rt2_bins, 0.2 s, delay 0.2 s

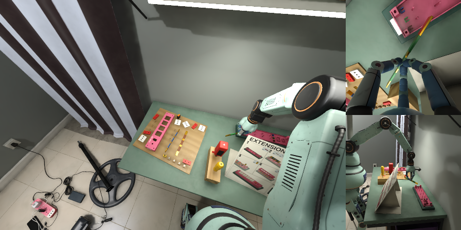R 542 -78 101, 4 0 -100, -88 -47 -4, 1, tips 0 -11 146, 4 4 145, -7 5 145. Base. Camera 40 231 804, 58 17 -79, 29 -96 0

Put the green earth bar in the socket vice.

0 144 90 129 131 126 95 255 128 128 128 128 128 128 128 128 128 128 128 128
